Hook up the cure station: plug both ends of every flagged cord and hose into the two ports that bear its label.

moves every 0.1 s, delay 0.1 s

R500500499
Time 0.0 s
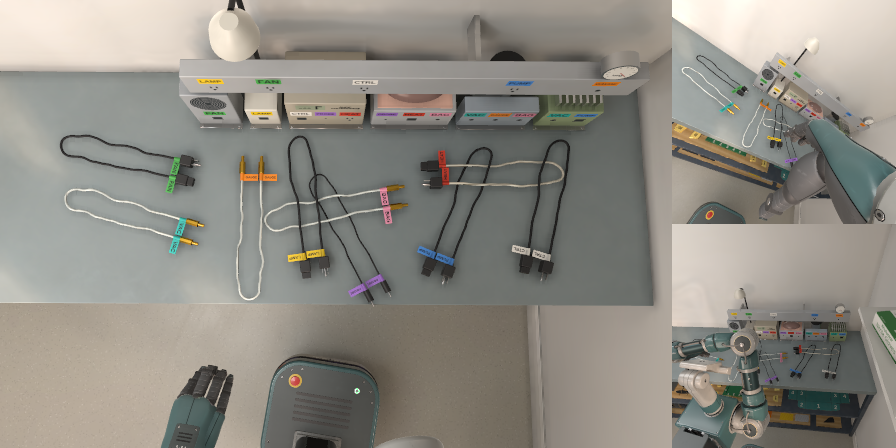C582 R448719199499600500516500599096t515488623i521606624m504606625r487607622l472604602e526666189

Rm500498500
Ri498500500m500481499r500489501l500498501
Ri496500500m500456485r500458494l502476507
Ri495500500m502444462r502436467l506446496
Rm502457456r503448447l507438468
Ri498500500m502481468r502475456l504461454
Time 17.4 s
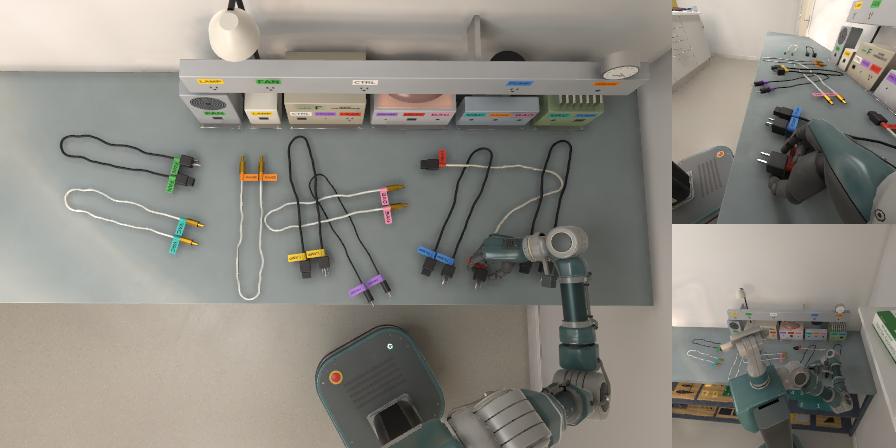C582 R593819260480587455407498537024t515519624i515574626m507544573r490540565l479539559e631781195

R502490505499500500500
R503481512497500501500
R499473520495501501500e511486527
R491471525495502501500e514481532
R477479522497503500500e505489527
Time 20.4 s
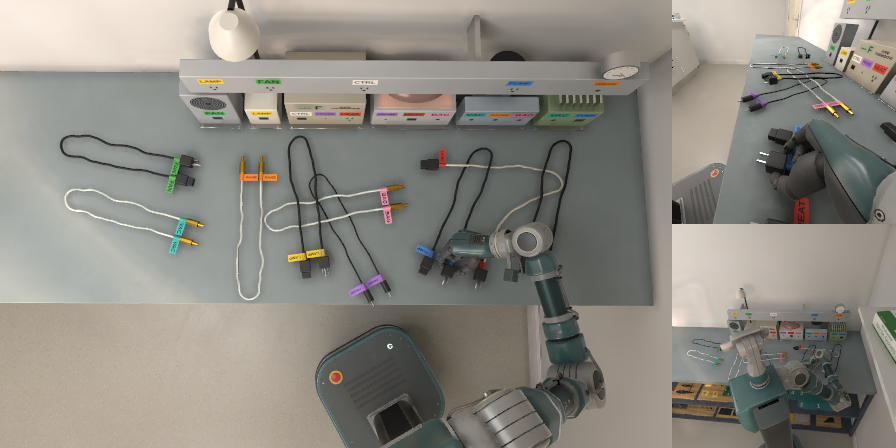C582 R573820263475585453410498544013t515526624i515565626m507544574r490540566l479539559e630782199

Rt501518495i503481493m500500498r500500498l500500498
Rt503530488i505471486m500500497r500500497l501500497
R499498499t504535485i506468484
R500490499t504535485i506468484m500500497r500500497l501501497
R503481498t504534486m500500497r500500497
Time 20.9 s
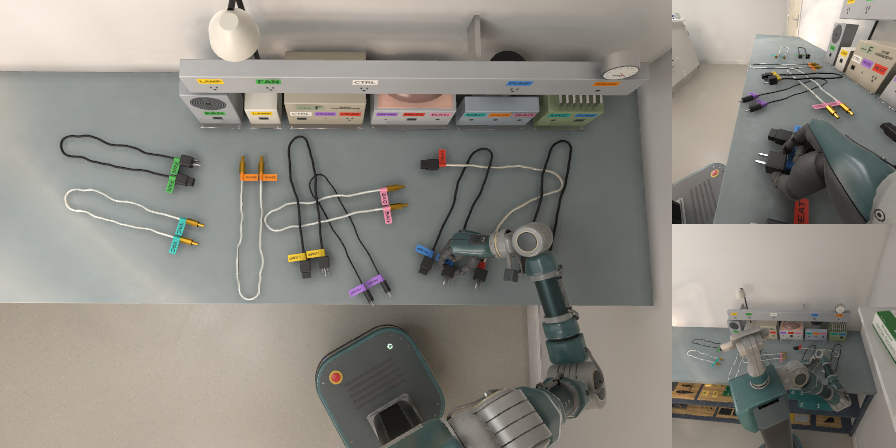C582 R573818263475585453410498544010t515528624i516562625m507544571r490540563l479539556e630782199

R513476497500497500500m500500497l500500498
R526477496500494500500m500500497r500500497l500500498
R537484496500492500500
R543492495500491500500m500500497r500501497l500501498
R546498494499490500500
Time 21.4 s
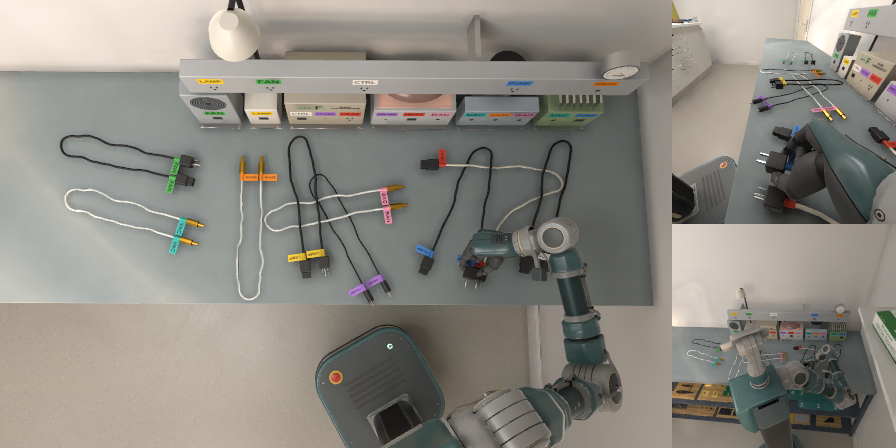C582 R589809261480585451406498534010t515528624i515562625m507544567r490540559l479540553e637775199

R545503494499490500500m500500497r500501498l500501498e519477505
R538512496500491500500e516479506
R530521496500493500500e507490506
R517523497t505534485m500501498r500501499l500501499
R505520499500499499500
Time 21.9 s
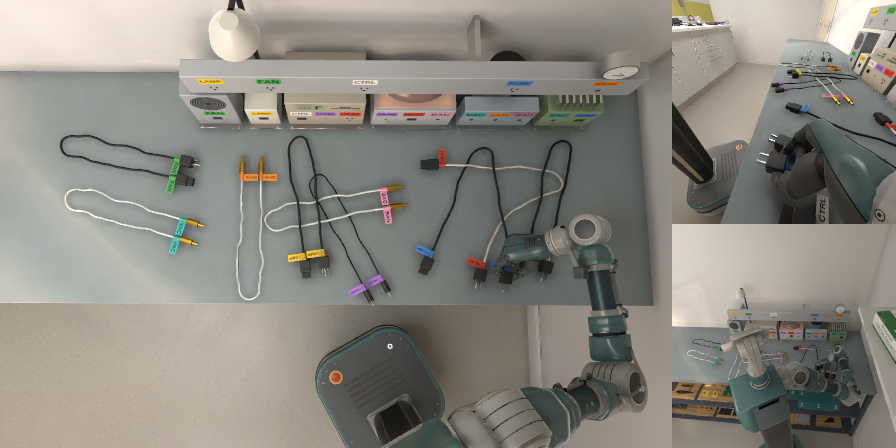C582 R607815259486584448402497522010t515528624i515562625m507544564r490541557l478541551e642768201

R500512500
Rt503526491i505475490r500501500
R499500499t501509498i502491498r499500500
Rt500499500i500501500m500500501r500499500
Rt500499500r500499500
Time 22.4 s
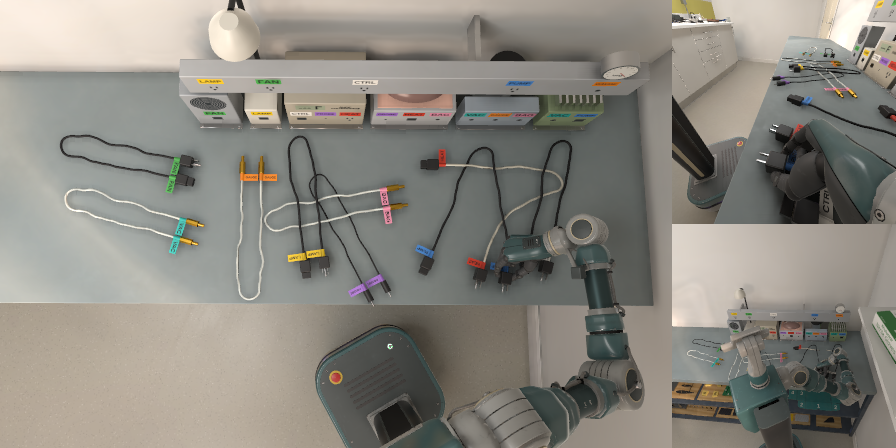C582 R608820259487584448402498521012t515527624i515563626m507545562r490542556l478542551e641769202

Rt500498500i500501500
Rt500498500i500501500
Rt500495500i500505500m500499501r500500502l500499501
Rt500493500i500510499m500500502r500499504l500498504
Rt500495500i500508500m500498507l501497504
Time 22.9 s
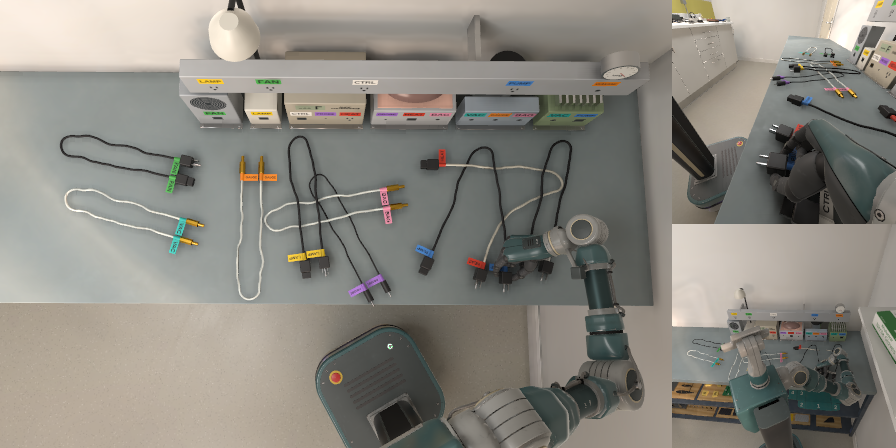C582 R608820259487584448402498521018t515523624i515567626m507544564r490541557l478541551e641769202

Rt500498500m499498508r500499506l501499505
Rm499499507
Rm499501504r500500504l500500502
Rm500501503l500500502
Rr500500502
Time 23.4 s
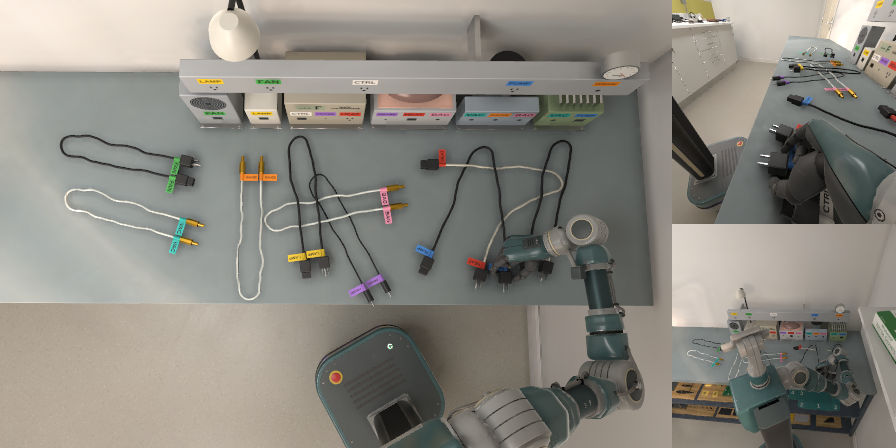C582 R608820259487584448402498521024t515519624i515574626m506543573r490540564l478539557e641769202

Rl500500502
Rt500503500i500497500l501500502
Ri500496500
Rt501514498i501485497m500500498r500501498l501500499
Rt500503500i500497500m500501500r500500501l500500501
Rt501509498i501490498m500500499r500500499l500500499
Rt500497501i499504501m500500501r500500501l500500501
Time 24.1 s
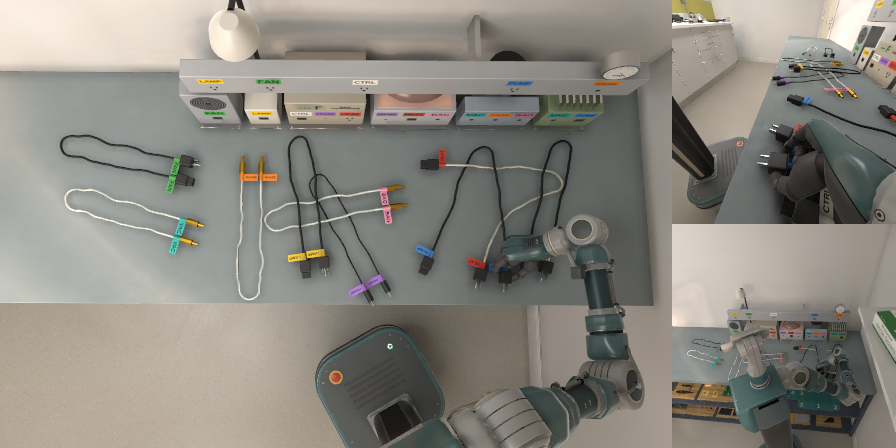C582 R608820259487584448402498521013t515527624i516566625m506543573r490540565l479539559e641769202

R499498501
R501488507499500500500i499505501e504491511
R503477514497501500500e510480519
R505474518496505501500i500501500e510480519
R506477517495511501500i500499500
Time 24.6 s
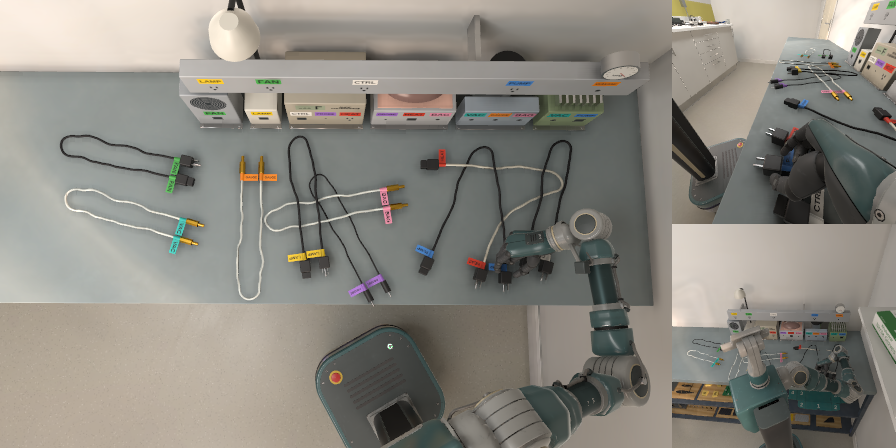C582 R608815262487583446402498522017t515524625i515570626m506544574r490540566l479539560e643765206

R504485509497516501500
R502493500498518500500
R501498494499519500500
R502499494500519500500
R502499495500519500500
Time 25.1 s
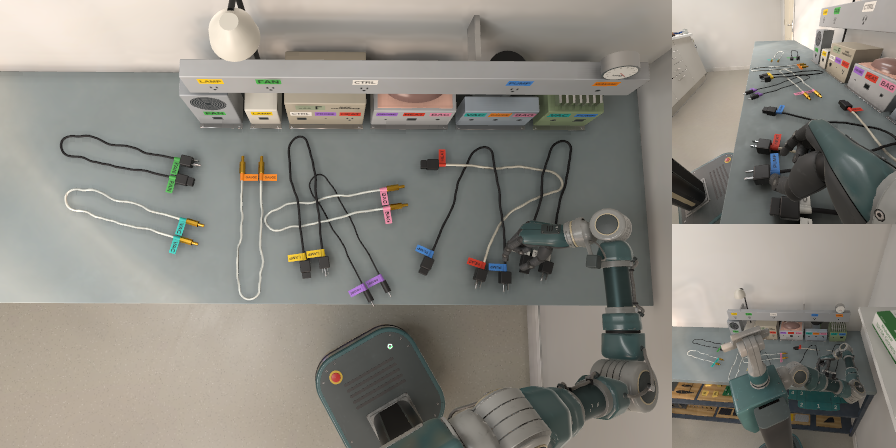C582 R610808266470580448412499548017t515524625i515569626m506544574r490540566l479539560e644764201

R501499495500519500500e492512473
R500499495500519500500e490513472
R500499495499519501500
R501499495500519501500
R501499495500519500500
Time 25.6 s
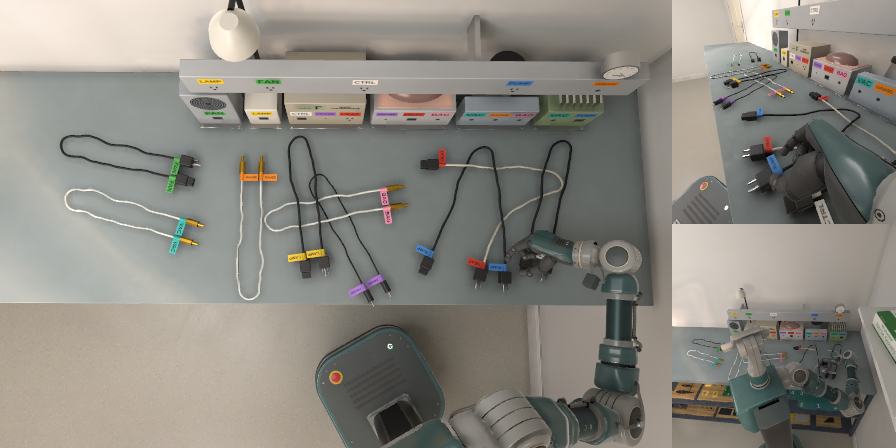C582 R610808264454580462435499576017t515524625i515569626m506543574r490540566l479539560e641770185

R500499494500519500500
R500499494499519500500
R500499495500519500500
R499499495500519501500
R499499495500519501500
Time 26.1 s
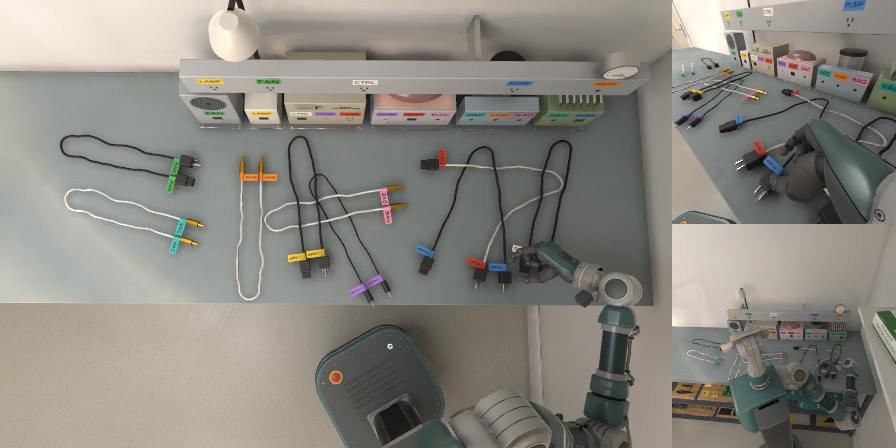C582 R611807262442579482469499595017t515524625i515569626m506543574r490540566l479539560e633774166

R499499495500519500500
R499499495500519500500
R499499495500519501500
R499499495500519501500e485498476
R499499495500519500500e486495476
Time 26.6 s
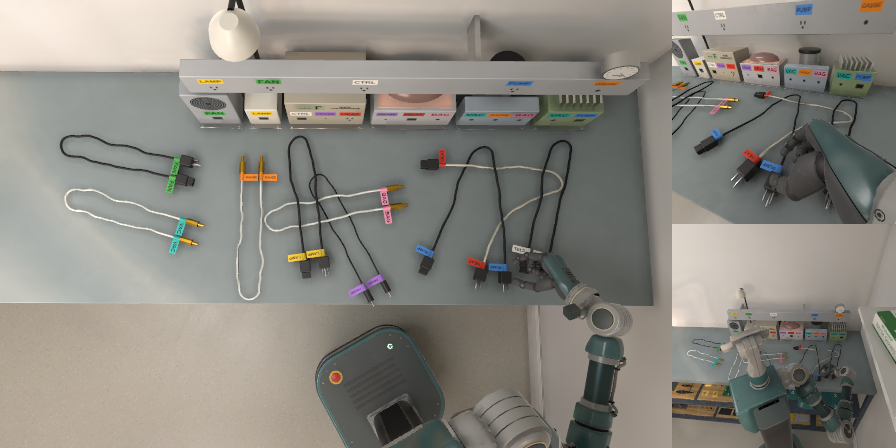C582 R611807260438579502501499600017t515524625i515569626m506543574r490540566l479539560e625775155

R498500495500519500500e482498478
R498500495500519500500e477504481
R498499495500519500500
R498499496500519501500
R497499496500519501500e470508488
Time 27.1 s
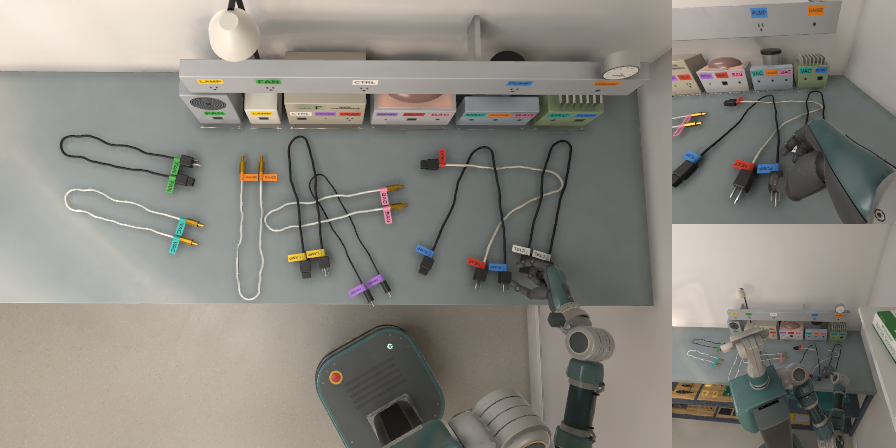C582 R611806258442578523536499593017t515524625i515569626m506543574r490540566l479539560e613776143

R497499496500520500500e475503487
R497499495500519500500e479499488
R498499495500519500500e479501490
R498500496500519501500e476504493
R497499497500518501500e474507496
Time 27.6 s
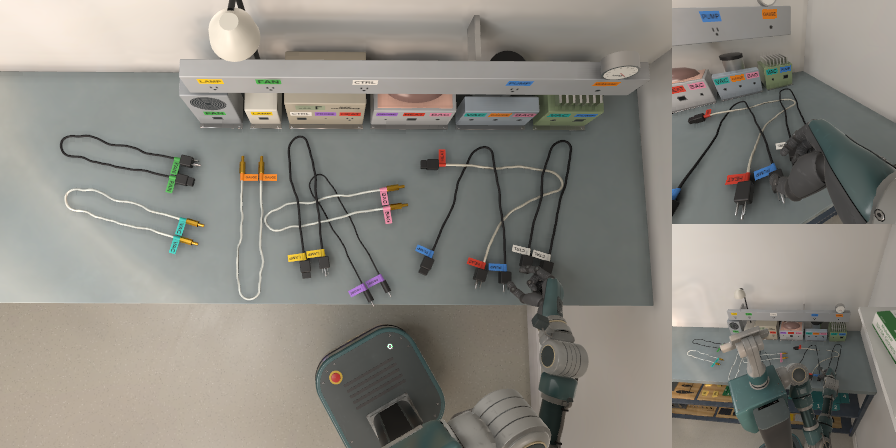C582 R610806257454578542567499574017t515524625i515569626m506543574r490540566l479539560e599777136

R498499498500512500500e482505499
hold
R499501500
hold
hold
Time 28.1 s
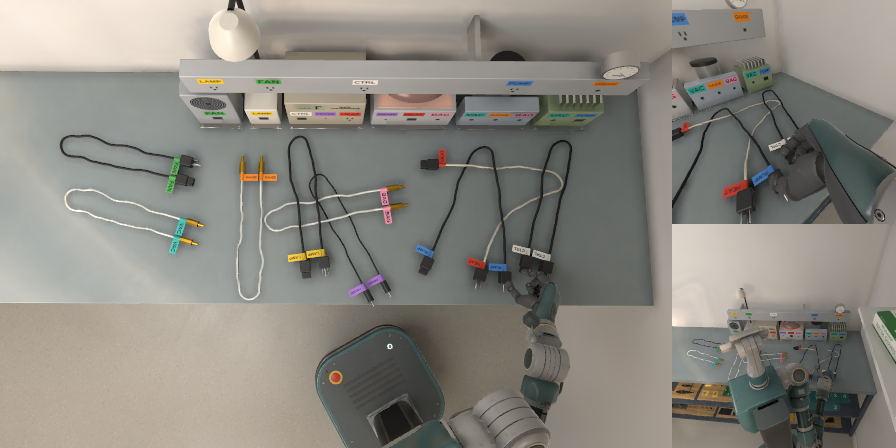C582 R610805256461577550579500561017t515524625i515569626m506543574r490540566l479539560e592779135

hold
hold
hold
R499501501
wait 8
R494493511500496500500t500496500i500505500e525499508
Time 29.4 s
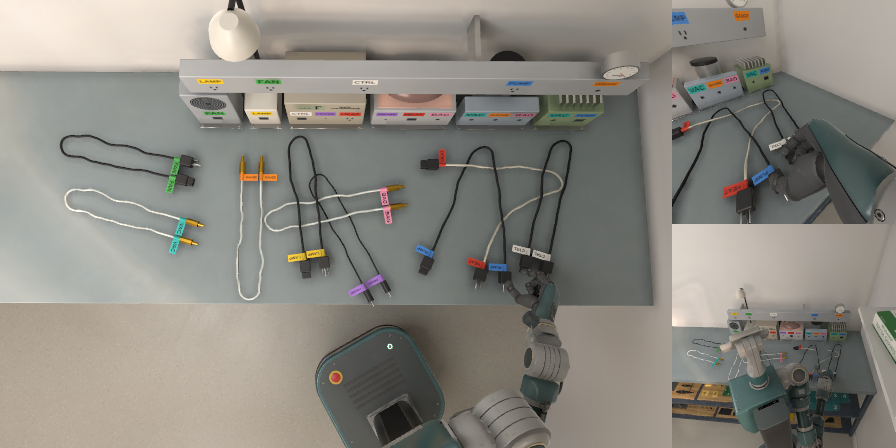C582 R610806256461577550579500561017t515524625i515569626m506543574r490540566l479539560e592779136

R489486524500492500500e551496518
R485484536499488499500e564497534
R481484544499485499500e559502548
R478486548500484500500e544510558
R478488549500483500500e535510562
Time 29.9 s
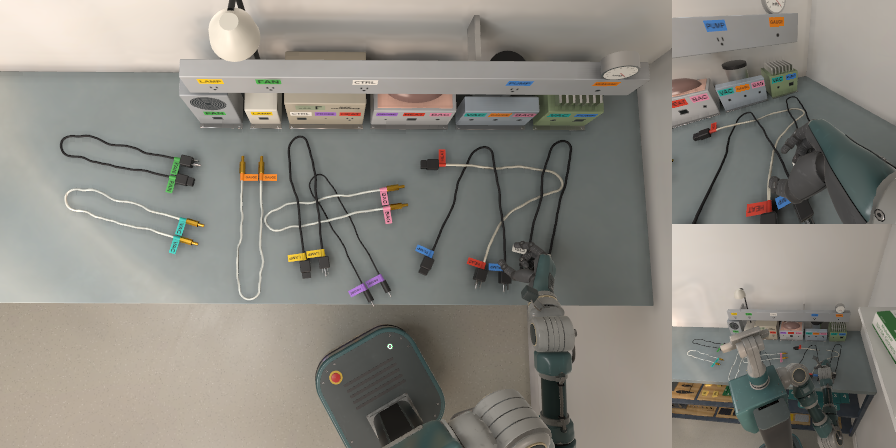C582 R603799272453578541565500576024t515520625i515574626m506544574r490540566l479539560e615779149

R478492549500483499500e533503563
R478495549500483499500
R479499549500483500500
R479503549500483500500
R478508549500483499500
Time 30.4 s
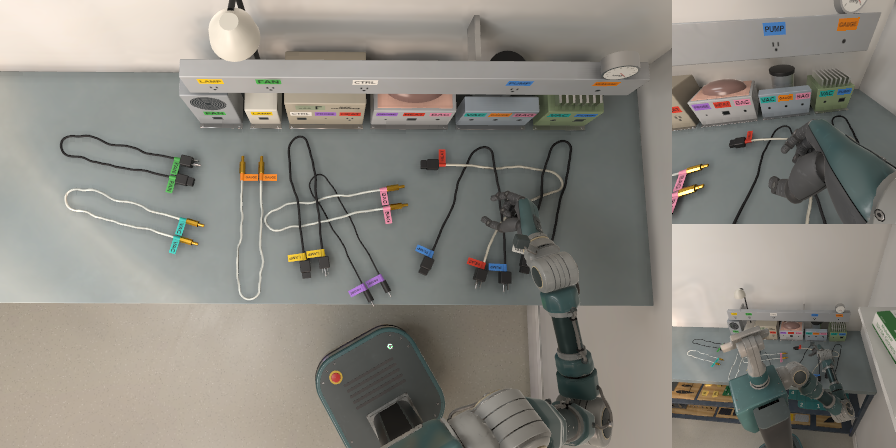C582 R592797298443578524538500592024t515520625i515574626m506544574r490540566l479539560e632780183

R478512548500484499500
R479517546500485500500
R481520542500485500500
R485519534501488500500
R489516524501492500500
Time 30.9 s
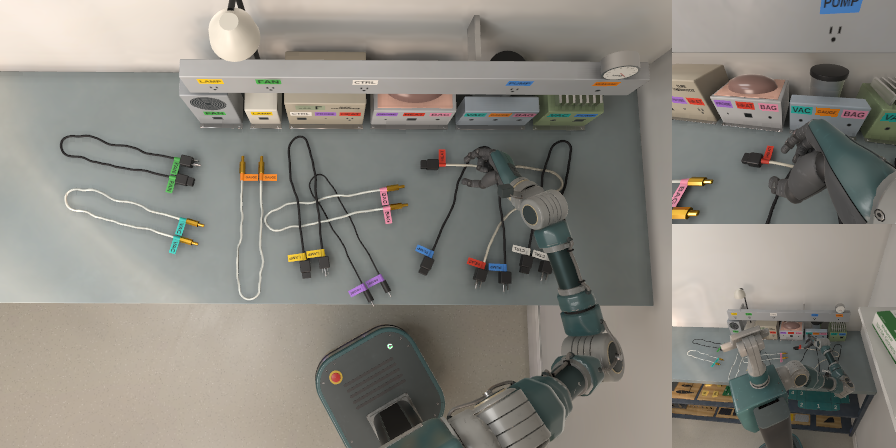C582 R581805323439579505510501600024t515520625i515574626m506544574r490540566l479539560e635773214

R493510511
R497503502501499500500
hold
hold
hold
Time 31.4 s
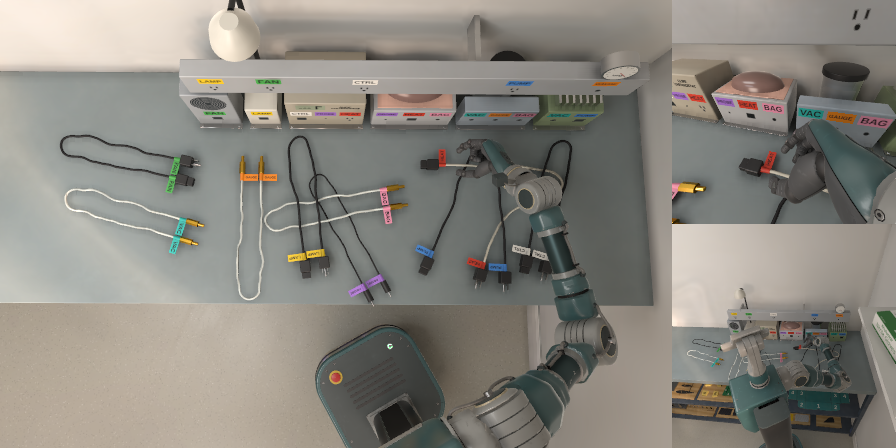C582 R579808327439579503504500600024t515520625i515574626m506544574r490540566l479539560e632773222

hold
R499499498
R500499497
hold
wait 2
R489505500500501500500
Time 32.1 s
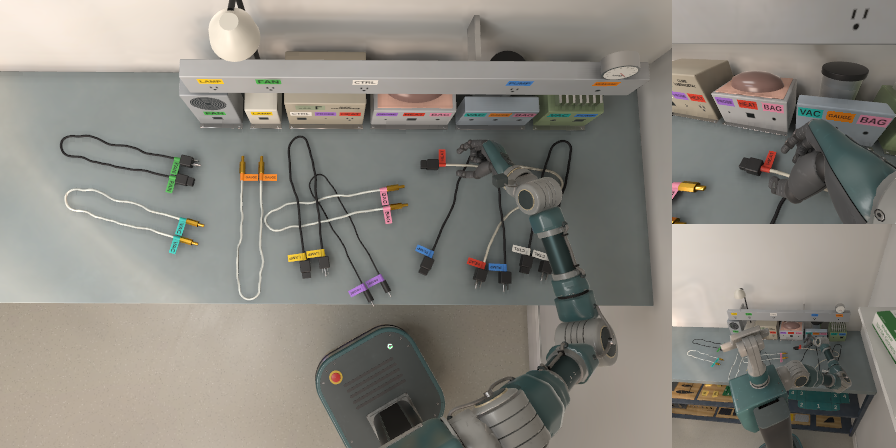C582 R579808327439579503505500600024t515520625i515574626m506544574r490540566l479539560e632773221

R479511501500502500500
R472517501501502499500
R471521501501502499500
R479521501501502500500
R489518500
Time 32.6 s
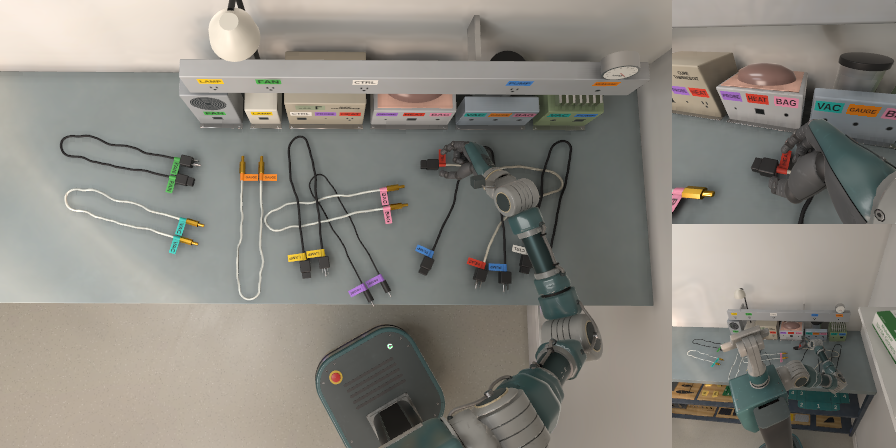C582 R569816328440580505507499600024t515520625i515574626m506544574r490540566l479539560e625779223

R496510498
R499504498
hold
hold
Rt499504500i500496500
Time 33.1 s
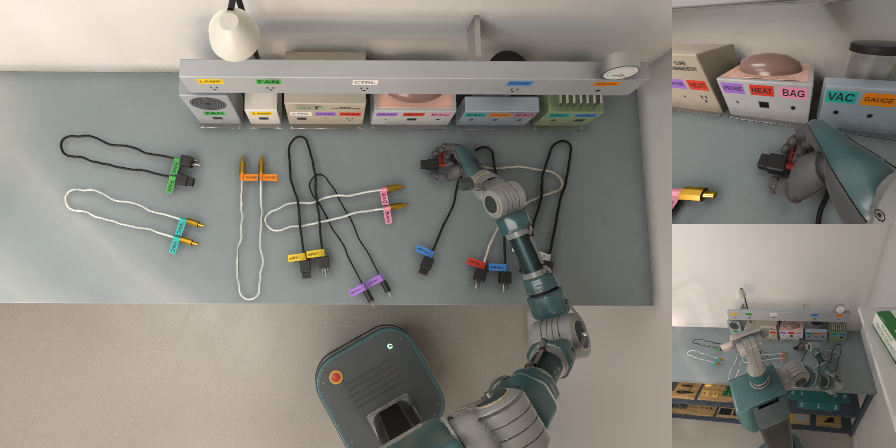C582 R566821328439579506508499600024t516520625i515574626m506544574r490540566l479539560e622781223

Rt499507500i500493500
hold
Rt499506500i500493500
Rt498505500i500493500
Rt498505499i500493499
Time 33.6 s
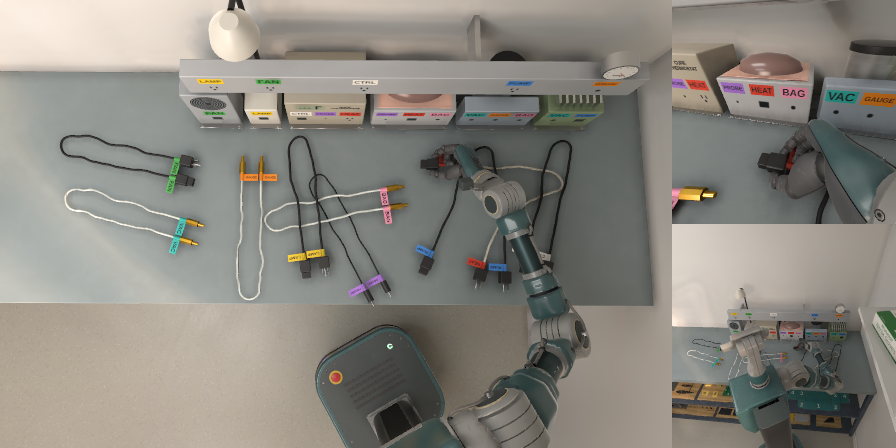C582 R566821328439579506508499600014t517526625i515566626m506543574r490540566l479539560e622781223

Rt498502499i500496499
Rt499515495i502485495m500500499r500500499l500500499
Rt501528490i504474489m500500497r500500497l500500497
Rt503536485i507466484
R500498498m500500497r500500497
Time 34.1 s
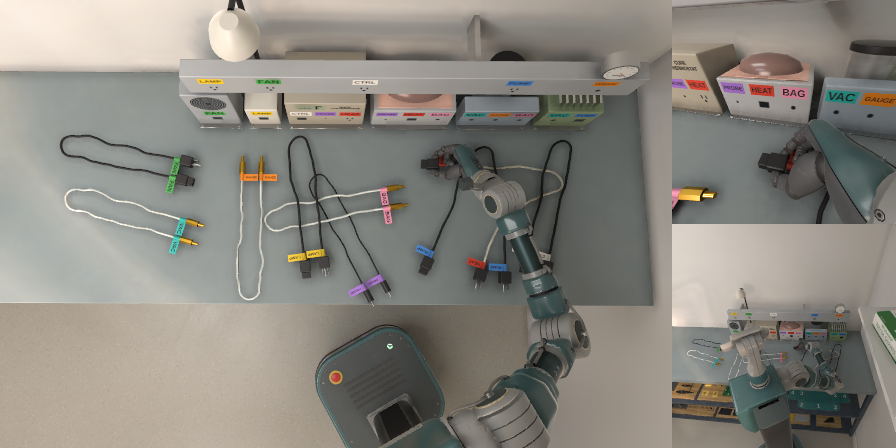C582 R566821329439579506508499600010t516528624i515563625m506544572r490540564l479539558e622781223

R500490498i507467484m500500497r500500497l501501498
R499480498500501500500t502531487i506470486m500500497l501501498
R498471497500503500500t501523492i504477491m500500497r500500497l501501498
R498469495500504500500t500516496i503484495m500500497r499500497l500500498
R498479496m500500497l500500498
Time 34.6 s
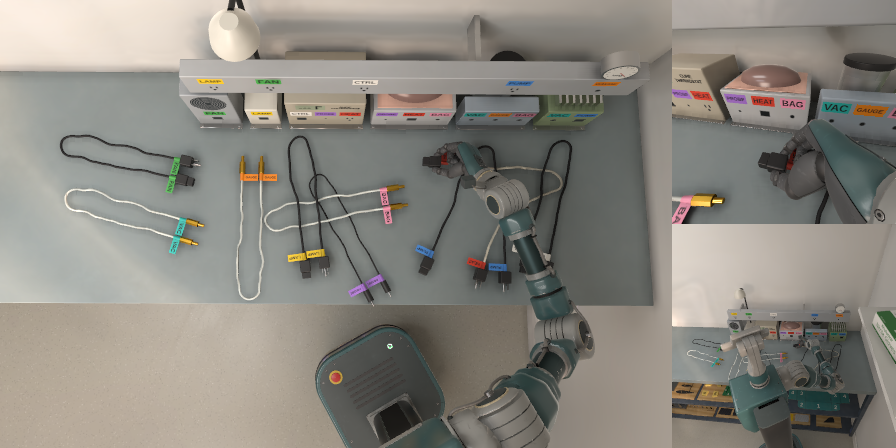C582 R566812328440579508511499599010t517529624i515563625m506544568r491540560l479540555e624780223

R499492498500501500500m500500497r500501497l500500498
Rt501519494i503482494m500500497r500501498l500501498
Rt502522492i503479492
R499498498501501500500t503527490i504474489m500501498r500501499l500501499
R497493495500506500500t503530488i505471487l500501499
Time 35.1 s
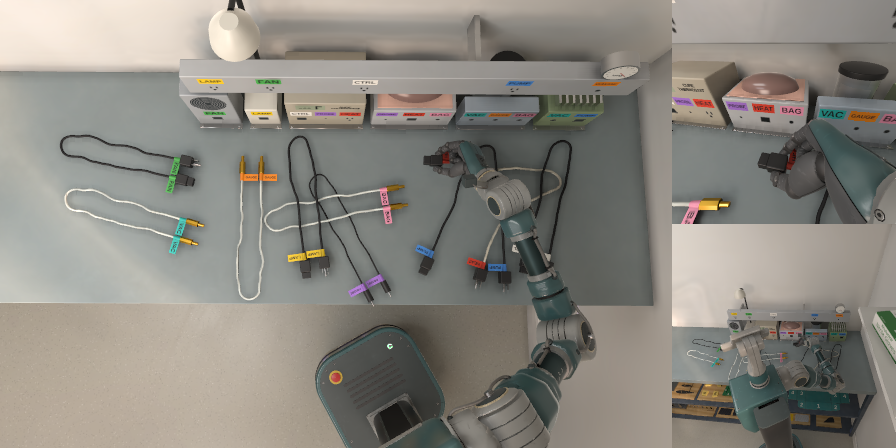C582 R566809328440580509513499599010t516528624i516563626m507544564r490541557l478541552e625780223

R495487493500511500500t503533487i506468485r500501499
R493485496500515500500t504534485i507466483r499501499
R493486500499518500500
R492487502499519500500i507467484
R492489502499519500500
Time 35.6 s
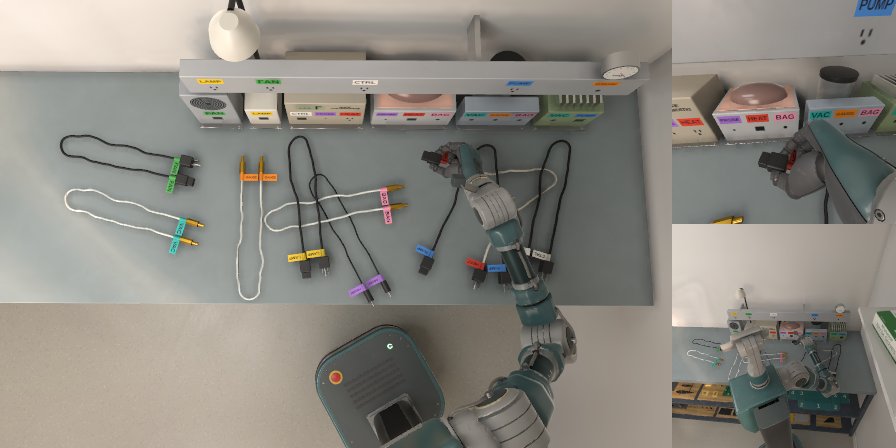C582 R563803327444579523537500593010t517529624i515563625m507545563r490542556l478542551e618786220

R492491501500519500500
R492493500500520500500
R491495499499519500500
R491496499499519500500
R491497499499519500500e470507507
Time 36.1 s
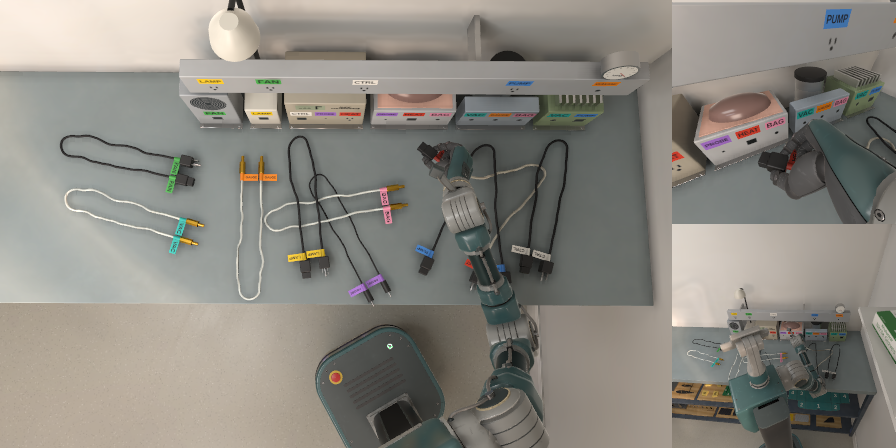C582 R559799329455580540567501574010t517529624i515563625m507545563r490542556l478542551e601794222

R491499499500519500500e471505508
R492501500500519500500
R491502500499519500500
R491503500499519500500
R491504500499519500500
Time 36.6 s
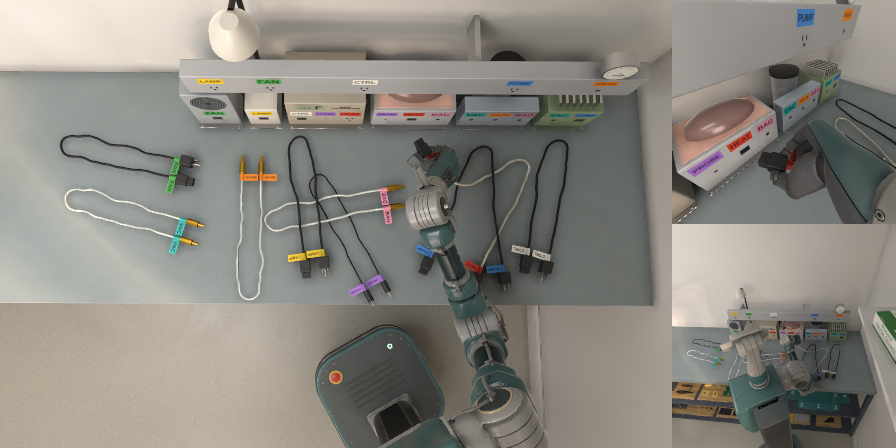C582 R555799330471580553589502546010t517529624i515563625m507545563r490542556l478542551e584797225

R491506500500519500500
R490508500500519500500t501526490i505472488r500501500e479494512
R491510500499519501500t501518494i504480493m500501499r500501499l500500499e486492516
R492511502499519501500t501515496i503483495e482491516
R492516510499517500500
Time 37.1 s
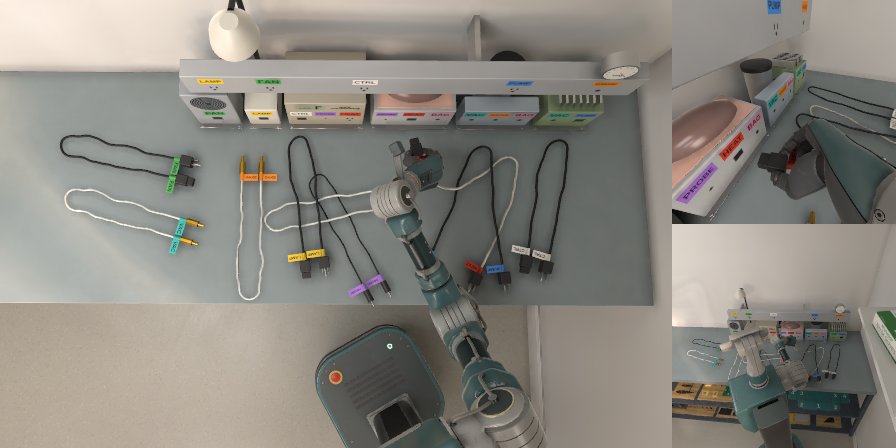C582 R552804331490580559599503512011t516528624i517563626m507545562r490543555l478542551e571795231

R492518520500514500500i501483494
R495515525500509500500t502519494i502482493m500499501r500500501l501500501
R498509524t503522493i503479492
R500504514t504526491i504476490
Rt504529489i505473488
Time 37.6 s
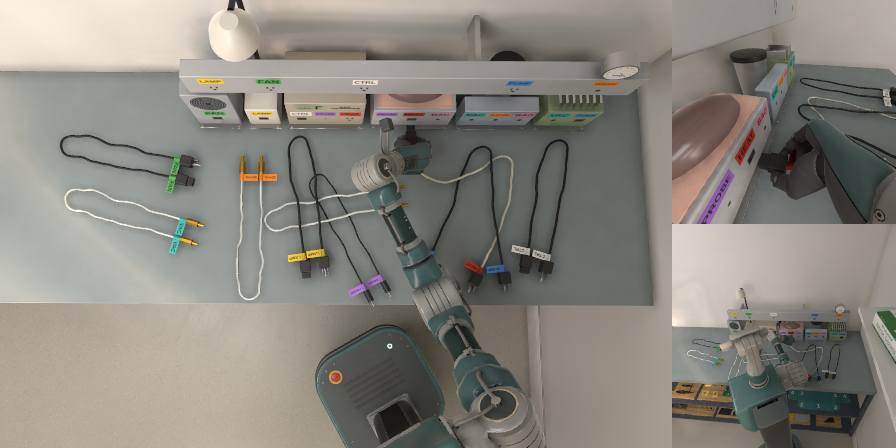C582 R549812342501581559600503494011t516528624i516563626m507545563r490543556l478542551e560788241

Rt503527490i503474489
R499498498t502519495i502482494m500501499r500501499l500500499
Rt502516495i502484495
hold
Rt503517495
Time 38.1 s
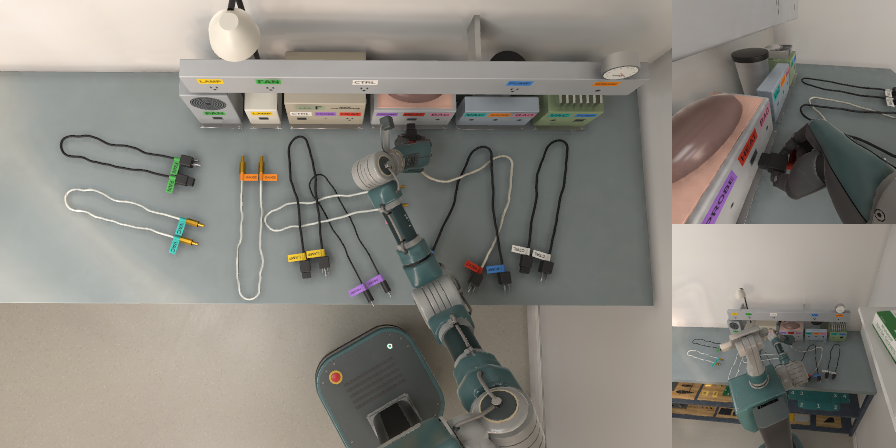C582 R549812342501581559600503494011t516528624i515564626m507546562r490544555l478542550e560788242

R500498499
hold
hold
hold
R500501503500501498500
R500502506500501496500
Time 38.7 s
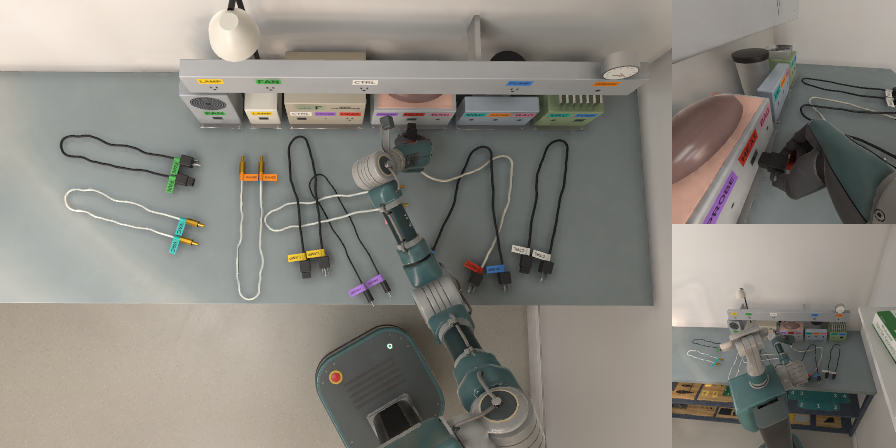C582 R549811342501581559600503494011t517528624i515564626m507546562r490544555l478542550e560788242

R500501505500500496500
R500499503
hold
R500499501
R500499501
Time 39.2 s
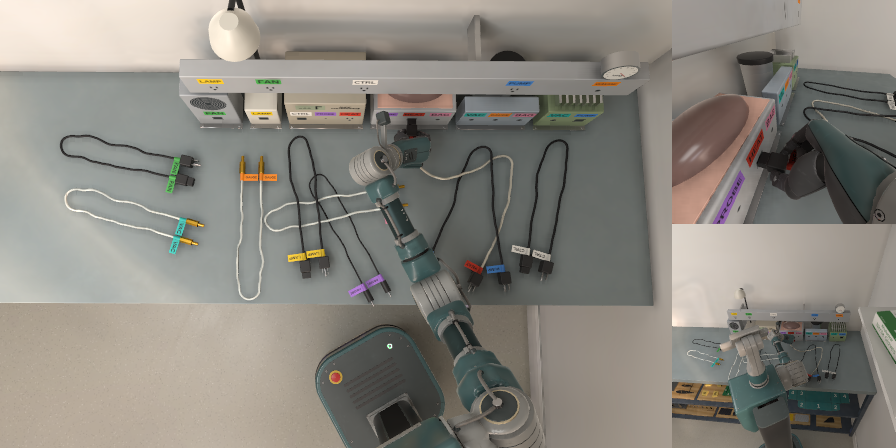C582 R550812345505580559600499494011t517528624i515564626m507546562r490544555l478542550e559786244

R500499502
hold
hold
hold
hold
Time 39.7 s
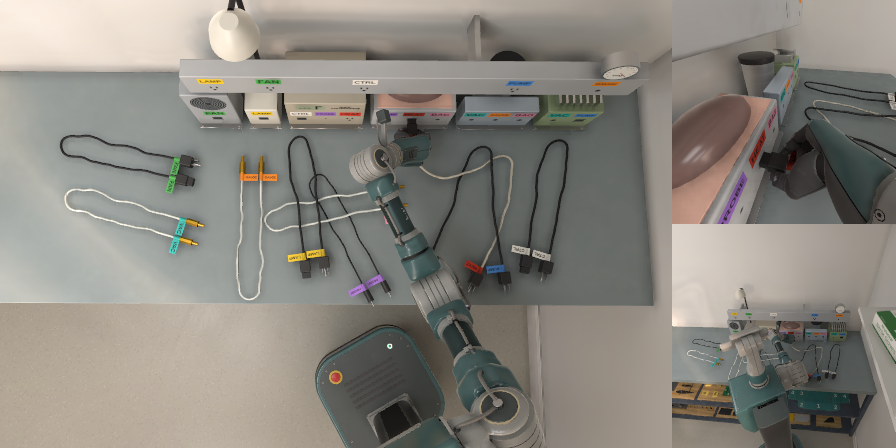C582 R550812346505580559600499494011t517528624i515564626m507546562r490544555l478542550e558785245

R500499501500499500500
R499498502
R498498505500499500500t502518495i503481494m500499501r500499500l500500501
R497499507
R497499508t503521494i504478492
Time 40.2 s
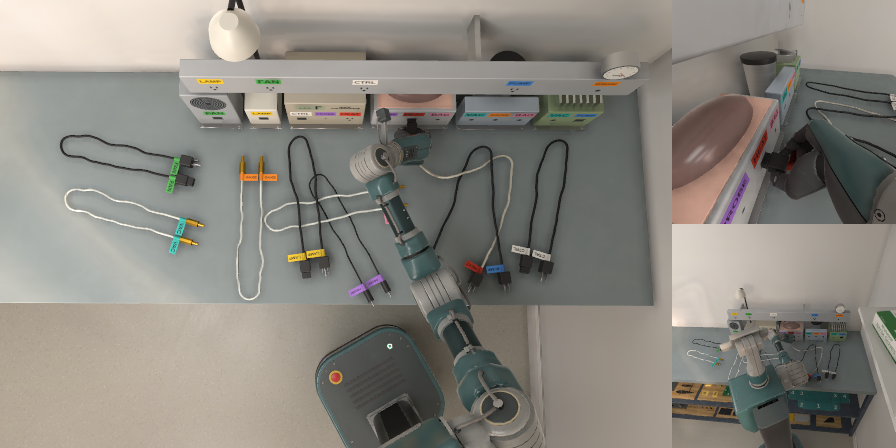C582 R550812347504581559600499495011t516529624i515564626m507546562r490544555l478542550e558784246

R496499507t504524492i505474490
Rt505527490i506471487
Rt505529488i504467484
Rt506530487i503463481
R498499502501499500500i507464482
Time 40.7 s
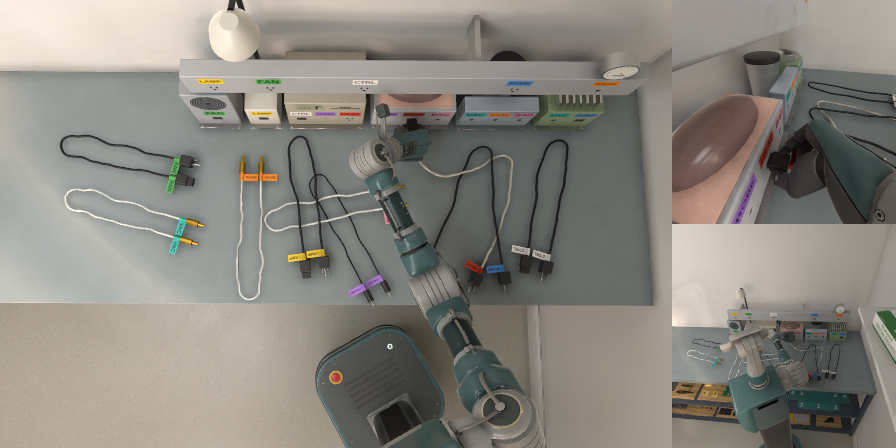C582 R549812349504581559600499495009t514531624i515565626m507545563r490543555l478542551e557782248

Rt508530487i507464483
hold
R498499501
R500499499t508529488i507466484
R502499497t507522492i505474490
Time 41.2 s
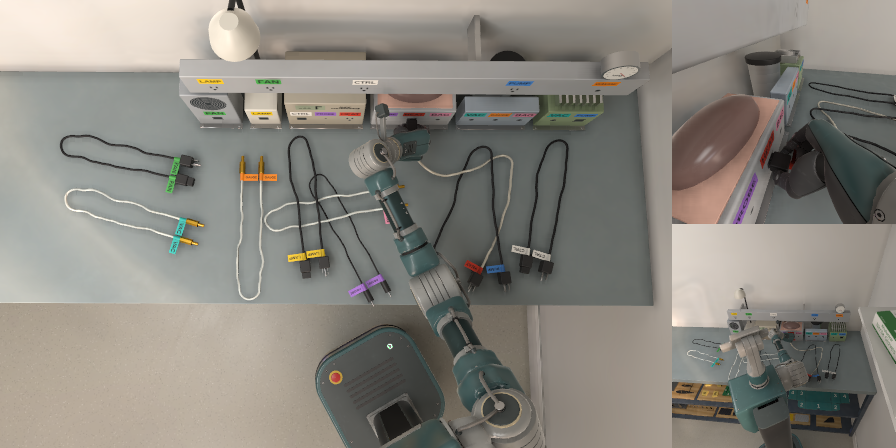C582 R549812350504581559600498495009t514531624i515565626m507545563r490543555l478542551e557782247

R502499497t502508498i501491498
Rt499500500i499501500
Rt498499500i498502500
Rt499499500i499502500
Rt500499500i500502500
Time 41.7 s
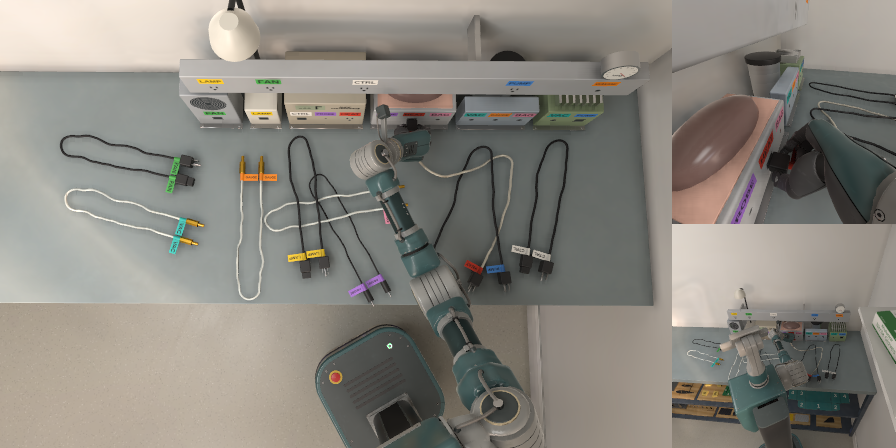C582 R550812349503580559600499496013t514528624i515568626m507545563r490543555l478542551e558783247

Rt500495499i499505499m500500502r500499502l500499501
Rt501490500i500507499m500499506l501498504
Ri500505499m500498507r500499505l501499503
Rt501495501m500499507l501498505
R499499499500499499500t500499500m500500506r500499507l500500503
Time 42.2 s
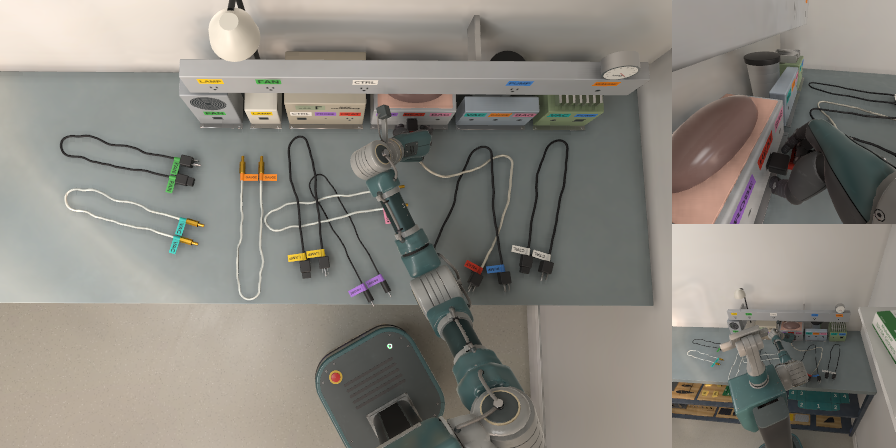C582 R550812349504580559600499495024t515519624i515574625m507543569r490542559l478541554e558784246

R499499499497498493500t500501500r500499505l500500503
R499499499494496487500r500499504l500500502
R497499499494495484500
R497499498494495483500r500500501
R497499498494496482500r500500501l501500501
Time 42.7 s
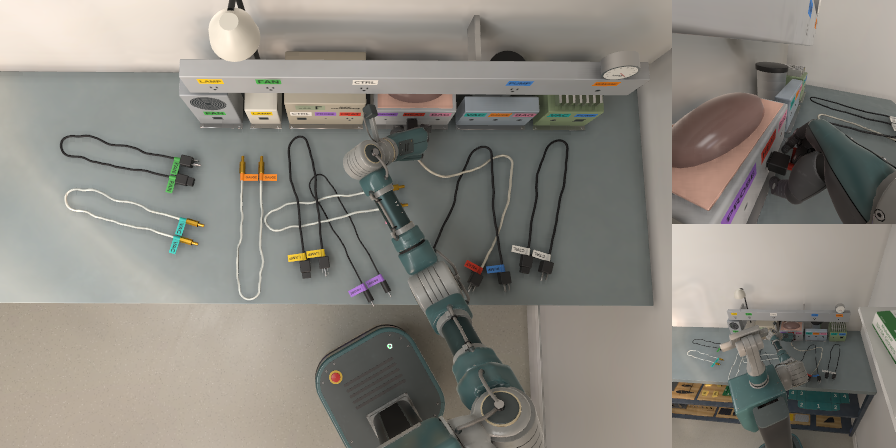C582 R550812349516583554598480502024t515520624i515574625m507544574r490540565l478540558e557782248

R498500497495496482500
R498501494495497482500
R498501491496497482500t500502500i500498500l500499501
R497500488497497483500t500505500i500496500
R498501486497498485500
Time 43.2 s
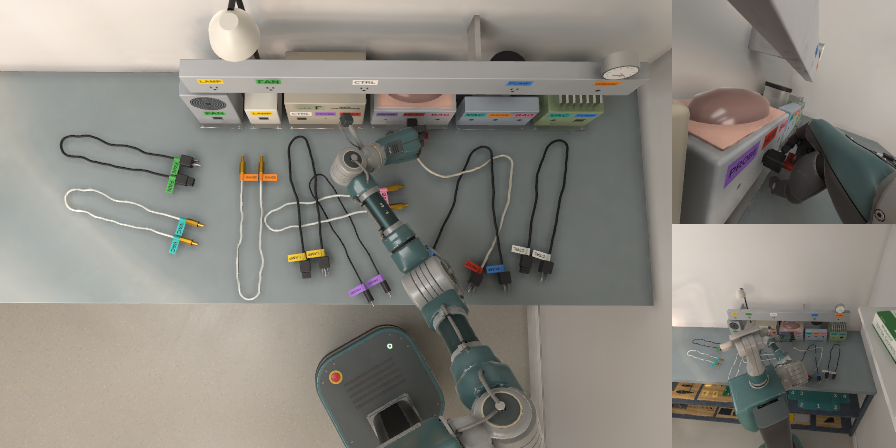C582 R550813347540578548585449512023t515521624i515573625m507544574r490540566l479539559e554779250

R498500490498499491500t500504500i500496500
Rt500504500i500496500
Ri500496500
R500499499501500500500
Rt501513497i502488497m500500498r500500498l501501498
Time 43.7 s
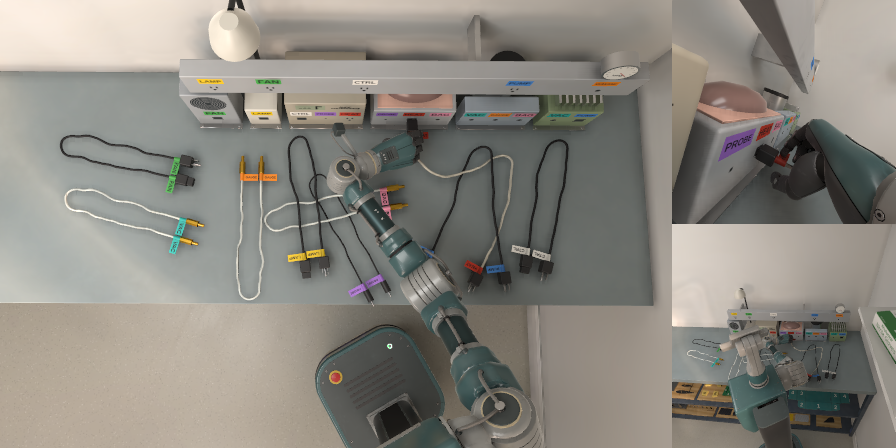C582 R549813344548574547579440514014t515527624i515567625m507544574r490540566l478539560e553780249

Rt499500500i500499500m499500501r499500500l501500500
Rt501509498i501491498m500500499r500500499l500500499
Rt500501500i500498500m500500498r500500498l500500498
Ri500497499r500500497
Rm500500498
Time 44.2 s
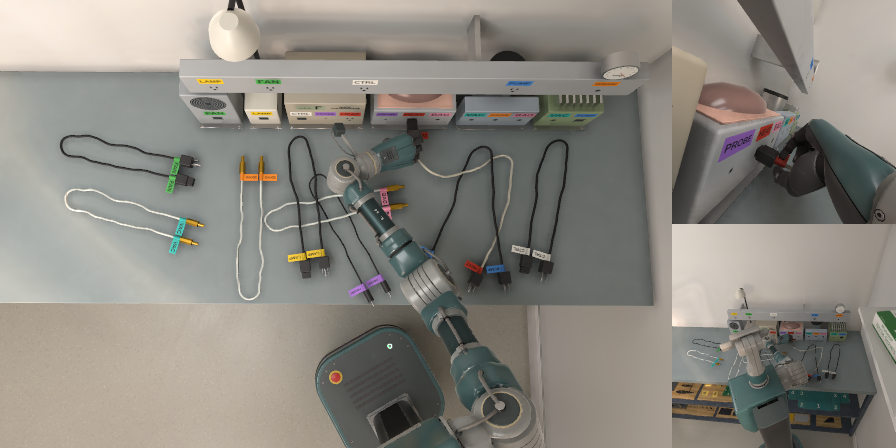C582 R549813344548574547579440514002t516535623i516561624m507544572r490540564l479539558e553780249

Rr500501499
Ri500498500
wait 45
R500500499
R499500502
R498500505
R497500507
